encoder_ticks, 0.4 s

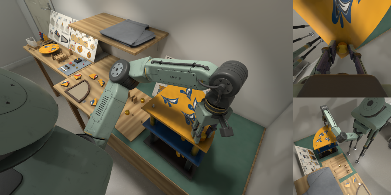R joints -2 122 65 94 -126 -109 -141, 463 -351 1123, 0 0 -100, 59 -81 0, 37. Torso joints 612. Base. Camera 116 -299 1604, 64 29 -71, 41 -91 0
2026,3437,2788,3118,618,809,440,37,612,0,0,2048

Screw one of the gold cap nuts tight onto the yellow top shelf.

2015,3458,2804,3119,601,827,197,0,613,0,0,2048
